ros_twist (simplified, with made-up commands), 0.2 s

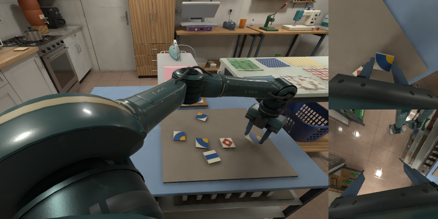R 300 -376 1241, 0 0 -100, 0 100 0, 110. L 601 195 963, -1 1 -100, 8 -100 -1, 48. Base. Head 55 38. Camera 79 70 1408, 45 65 -61, 82 -57 0

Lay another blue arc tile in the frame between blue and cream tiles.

right_twist: {linear: {x: 0.000, y: 0.000, z: 0.000}, angular: {x: 0.00, y: 0.00, z: 0.00}}
right_gripper: {position: 0.110}
left_twist: {linear: {x: -0.137, y: 0.172, z: 0.035}, angular: {x: 0.00, y: 0.01, z: -0.21}}
left_gripper: {position: 0.039}
cmd_vel: {linear: {x: 0.000, y: 0.000}, angular: {z: 0.00}}
head: {pan: 0.00, tilt: 0.00}
